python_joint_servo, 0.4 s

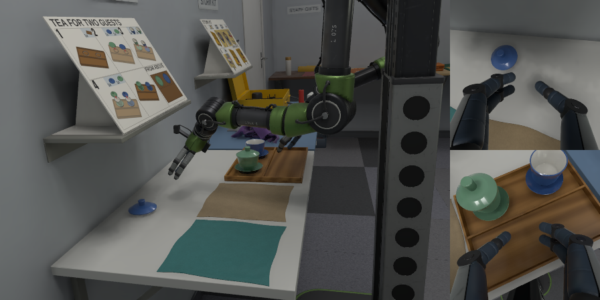R joints -12 -53 123 41 -29 80, 253 -192 87, 52 -19 -83, -34 -94 0, 46, tips 0 -32 145, 12 31 147, -12 30 147. L joints -15 -5 97 22 -54 89, 558 109 95, 58 22 -79, 12 -98 -18, 32, tips 0 25 146, 12 -24 147, -12 -24 147. Torso joints 738. Base. Camera 93 1190 511, 26 -92 -29, -97 -25 -7
right.servo_j([-0.210, -0.927, 2.151, 0.715, -0.500, 1.401])
right.gripper.move(0.046)
right.move_thumb(0.000, -0.032, 0.145)
right.move_index(0.012, 0.031, 0.147)
right.move_middle(-0.012, 0.030, 0.147)
left.servo_j([-0.264, -0.079, 1.702, 0.388, -0.946, 1.552])
left.gripper.move(0.032)
left.move_thumb(0.000, 0.025, 0.146)
left.move_index(0.012, -0.024, 0.147)
left.move_middle(-0.012, -0.024, 0.147)
torso.move(0.738)
base.move(0.000, 0.000, 0.000)

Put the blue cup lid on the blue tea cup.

right.servo_j([-0.209, -0.927, 2.151, 0.715, -0.501, 1.400])
right.move_middle(-0.012, 0.031, 0.147)
left.servo_j([-0.039, 0.025, 1.522, 0.537, -0.923, 1.259])
left.move_thumb(0.000, 0.024, 0.146)
left.move_index(0.012, -0.023, 0.147)
